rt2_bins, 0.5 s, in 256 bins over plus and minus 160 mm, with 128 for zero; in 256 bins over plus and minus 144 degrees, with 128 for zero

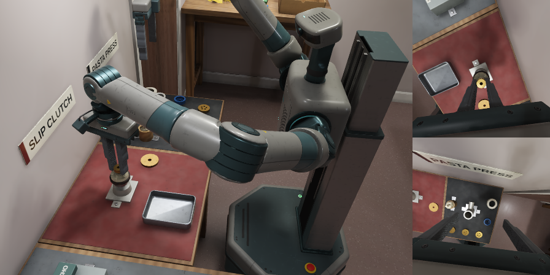R 613 -38 252, 0 0 -100, 0 -100 0, 128. L 610 382 99, 0 -1 -100, 95 -32 0, 25. Base. Camera 330 1034 770, 5 -77 -64, -99 -10 4

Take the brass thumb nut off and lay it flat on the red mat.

0 128 128 128 128 128 128 0 128 128 129 128 128 165 254 128 128 128
